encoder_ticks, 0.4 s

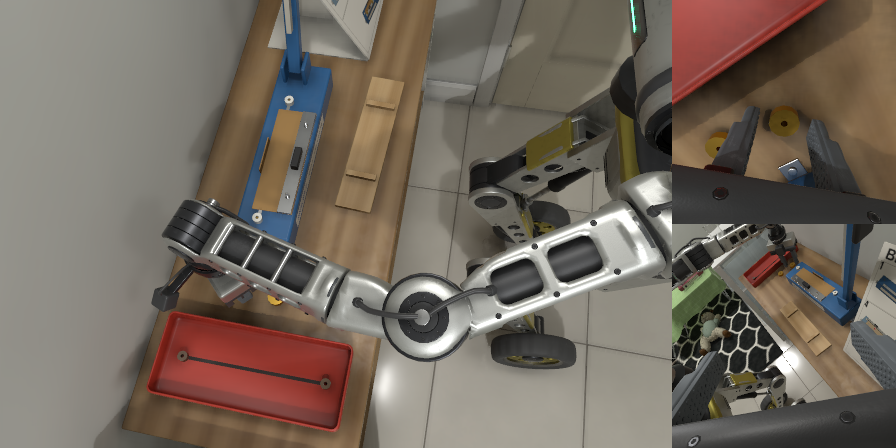R joints -22 78 68 114 -41 89 -15, 303 -308 406, 33 79 -52, 83 -50 -23, 110. L joints 71 28 -73 50 -108 85 61, 582 262 25, -1 0 -100, 64 -76 0, 42. Torso joints 374. Base. Camera 351 489 847, 10 -38 -92, -99 -11 -6
1802,2938,2820,3344,1583,3060,1872,110,2855,2367,1217,2621,824,3019,2739,42,374,0,0,2048

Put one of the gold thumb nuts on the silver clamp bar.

1802,2938,2820,3344,1583,3060,1872,110,2846,2361,1215,2609,821,3004,2734,42,374,0,0,2048
